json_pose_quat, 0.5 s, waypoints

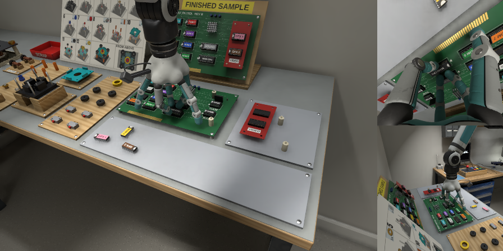R 576 188 30, 0 0 -100, 93 37 0, 20, tips 0 -18 146, 90 -29 145, 11 15 146, -11 14 146, -90 -29 144. Camera 269 -257 406, 48 60 -64, 74 -67 -7
{"arm": {"position": [0.576, 0.188, 0.030], "rotation": [0.000, 0.561, 0.828, 0.000], "gripper": 0.020, "thumb": [0.000, -0.018, 0.146], "index": [0.090, -0.029, 0.145], "middle": [0.011, 0.015, 0.146], "ring": [-0.011, 0.014, 0.146], "little": [-0.090, -0.029, 0.144]}}

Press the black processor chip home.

{"arm": {"position": [0.576, 0.188, 0.038], "gripper": 0.022, "thumb": [0.000, -0.019, 0.147], "index": [0.112, -0.036, 0.130], "ring": [-0.011, 0.015, 0.146], "little": [-0.111, -0.036, 0.130]}}
